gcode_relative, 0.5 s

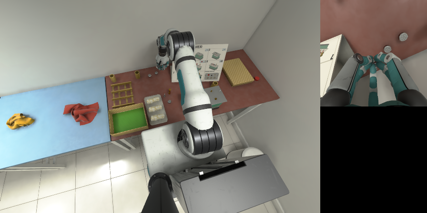R 739 -52 92, 1 0 -100, 100 6 1, 11, tips 0 -12 146, 15 -5 147, 9 13 146, -8 9 146, -11 -4 145. Base. Camera 3 170 936, 41 -12 -90, -27 -96 0

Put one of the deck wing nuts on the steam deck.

G91 G1 X-46.7 Y-1.2 Z53.6 A0.0 B0.2 C-3.0 S0.0
